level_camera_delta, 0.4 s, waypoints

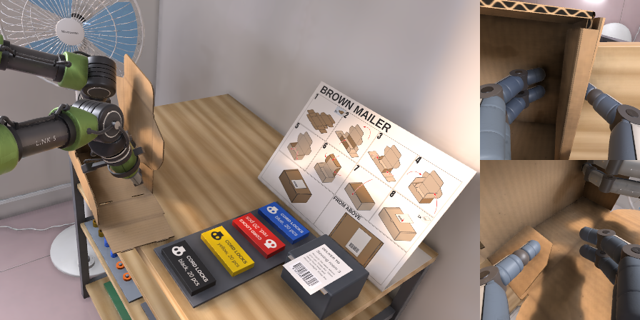R -167 582 812, 1 58 82, -48 -71 51, 45, tips 0 -32 145, 12 31 147, -12 30 147. L -286 635 921, 1 100 -1, -51 2 86, 35, tips 0 27 146, 12 -25 146, -12 -25 146. Base. Camera 1433, 9 56 83, 99 -15 0

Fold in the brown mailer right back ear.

R497501486502500498501t500501500i500500500m500500500 L498509500501499500507t500500500i500495503m500493503 B500500500
